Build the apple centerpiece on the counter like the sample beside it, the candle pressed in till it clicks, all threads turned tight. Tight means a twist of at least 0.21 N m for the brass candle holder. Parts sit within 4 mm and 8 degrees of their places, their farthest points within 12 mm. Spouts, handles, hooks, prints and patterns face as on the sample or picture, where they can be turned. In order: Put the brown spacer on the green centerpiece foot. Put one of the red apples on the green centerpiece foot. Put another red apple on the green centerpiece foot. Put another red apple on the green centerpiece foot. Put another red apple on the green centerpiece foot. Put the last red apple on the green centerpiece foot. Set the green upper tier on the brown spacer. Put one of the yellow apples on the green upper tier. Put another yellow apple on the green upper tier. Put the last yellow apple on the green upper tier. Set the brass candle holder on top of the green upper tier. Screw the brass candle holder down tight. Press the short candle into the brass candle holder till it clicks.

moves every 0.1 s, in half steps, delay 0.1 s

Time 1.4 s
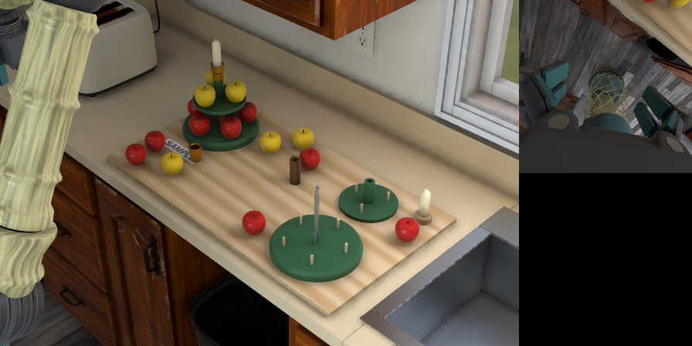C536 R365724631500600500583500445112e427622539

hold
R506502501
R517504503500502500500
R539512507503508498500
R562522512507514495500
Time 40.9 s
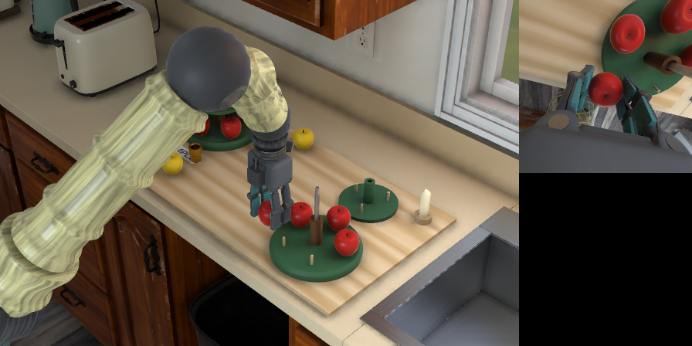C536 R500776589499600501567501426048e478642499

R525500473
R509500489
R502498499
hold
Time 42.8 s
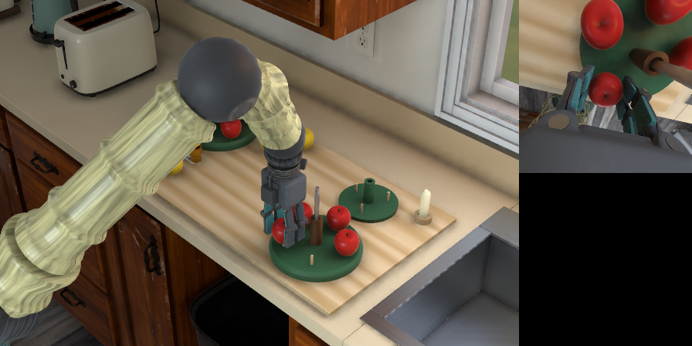C536 R504784586500600500567500426048e480645502

R497512500500500500516
hold
hold
hold
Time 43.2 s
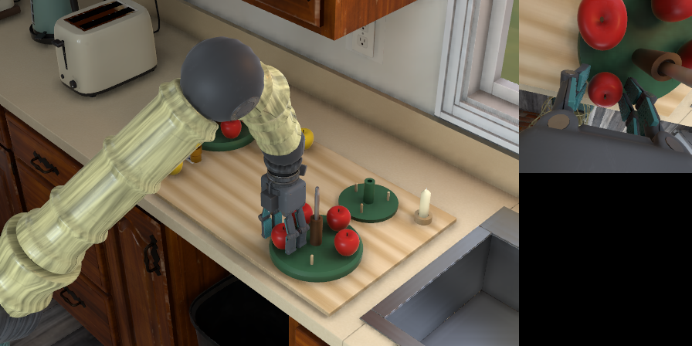C536 R503786586500600500567500426064e481645502

R500498500
R500488500
R498472501e496494483
R493452507e488486479
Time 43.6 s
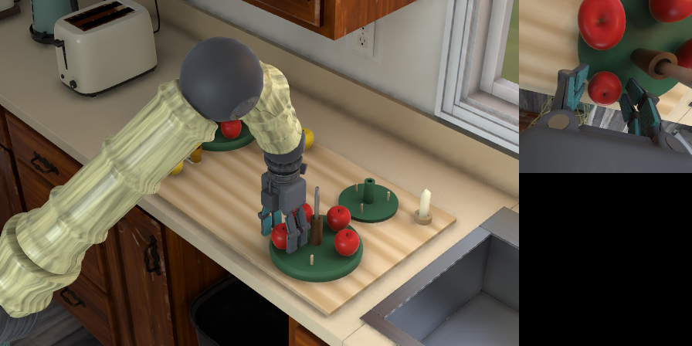C536 R503783586500600500567500426064e480644501

R486440518e481480487
R469444539e477478509
R453458558e475480537
R443474575e473486558
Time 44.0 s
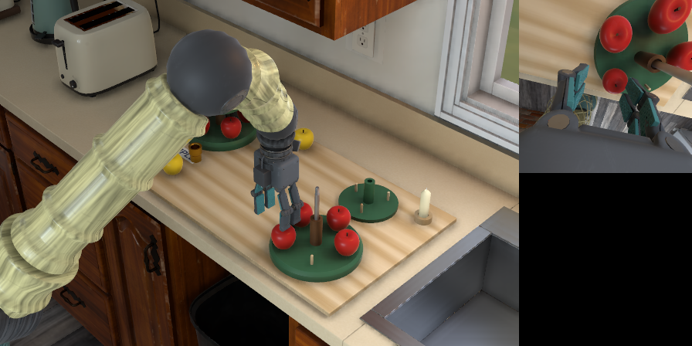C536 R497772594500600500567500426064e475639502

R437486581e475492569
R436494582e476496573
R439498583e474498575
R437500584e473502576
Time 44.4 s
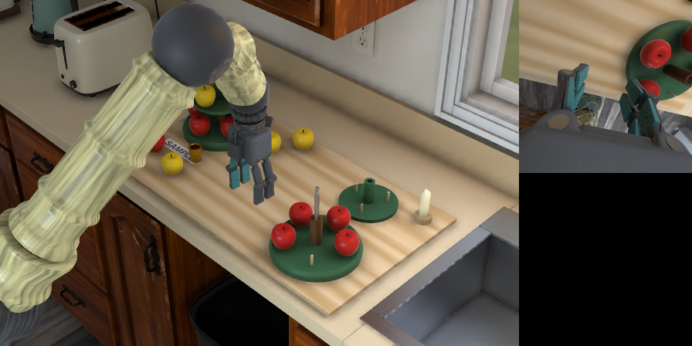C536 R483770612500600499567500426064e469638519

R437502584e472506574
R436504582e472508574
R436506582501500502503e470510572
R437506584e469514574
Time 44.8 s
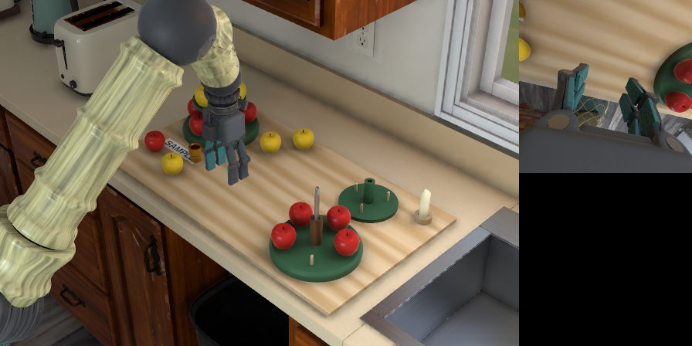C536 R469770630500600499567500426065e462640536

R437506584e468516572
R437508584502500499500e467518570
R437510581
R437510581
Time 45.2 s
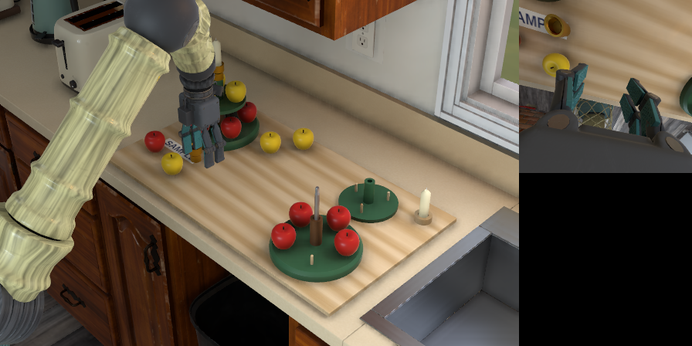C536 R455772648500600499567499426067e454644552

R436512582
R436512582e464530567
R437514581e466534566
R436516580e462536564
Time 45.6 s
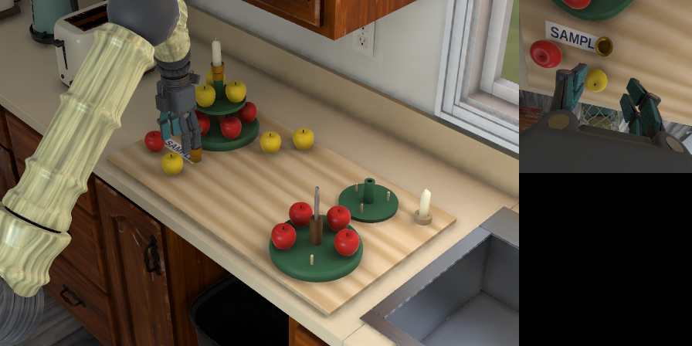C536 R441775666500600499567499425067e445650567

R436516580
R440516574
R447516564
R464514545
